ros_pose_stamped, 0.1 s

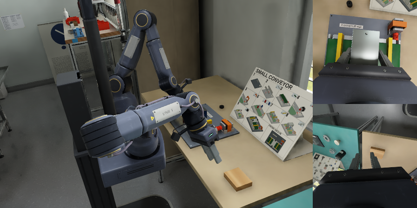R 257 -413 186, 28 -32 -91, -12 93 -36, 32. L 393 54 99, 54 0 -84, 1 -100 0, 80. Base. Camera -95 -1020 789, 24 85 -47, 94 -32 -11
right_pose: {position: {x: 0.2571, y: -0.4126, z: 0.1862}, orientation: {x: -0.085, y: 0.973, z: -0.174, w: 0.130}}
right_gripper: {position: 0.0317}
left_pose: {position: {x: 0.3926, y: 0.0544, z: 0.0990}, orientation: {x: -0.960, y: -0.003, z: -0.279, w: 0.000}}
left_gripper: {position: 0.0796}
base: {forward: 0.0000, left: 0.0000, turn_left: 0.000}

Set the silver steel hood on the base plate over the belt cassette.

right_pose: {position: {x: 0.2570, y: -0.4125, z: 0.1863}, orientation: {x: -0.085, y: 0.973, z: -0.174, w: 0.130}}
left_pose: {position: {x: 0.3921, y: 0.0549, z: 0.0929}, orientation: {x: -0.960, y: -0.003, z: -0.280, w: 0.001}}
left_gripper: {position: 0.0696}
base: {forward: -0.0001, left: 0.0000, turn_left: 0.000}
